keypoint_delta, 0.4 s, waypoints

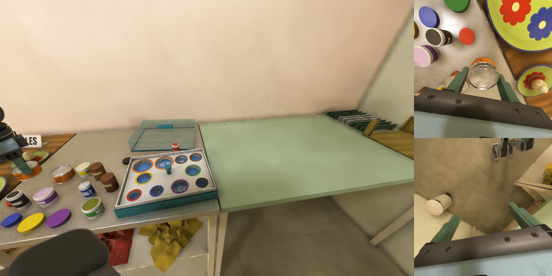R 422 113 -92, 0 100 0, -87 0 49, 110. L -657 372 393, 0 100 0, -82 0 57, 63. Base. Head 30 32. Camera 450, 0 53 85, 100 0 0

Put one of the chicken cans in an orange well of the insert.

R500500500 L632465516502501492499501505 B500500500
